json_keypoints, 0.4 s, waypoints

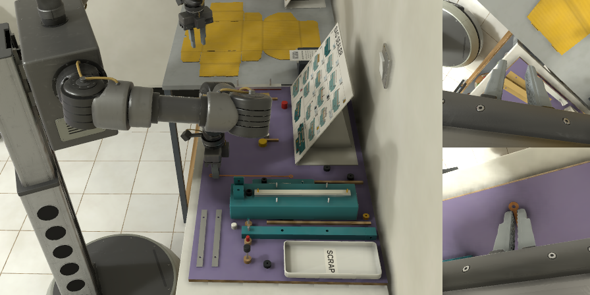R 393 -163 824, 0 0 -100, 41 91 0, 6. L 510 340 985, 0 0 -100, 99 11 0, 28. Base. Camera 60 -1338 1973, 22 73 -65, 94 -33 -6
{"right": {"points": [392.7, -163.5, 944.0, 387.2, -175.5, 824.0, 398.0, -151.4, 824.0]}, "left": {"points": [509.7, 339.7, 1105.2, 533.9, 342.6, 985.3, 485.9, 337.1, 985.1]}, "base": [0.0, 0.0, 0.000]}

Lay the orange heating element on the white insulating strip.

{"right": {"points": [331.9, -135.9, 942.6, 326.0, -148.7, 822.6, 337.6, -122.9, 822.6]}, "left": {"points": [510.0, 339.6, 1105.1, 534.3, 342.5, 985.1, 486.3, 337.0, 985.0]}}
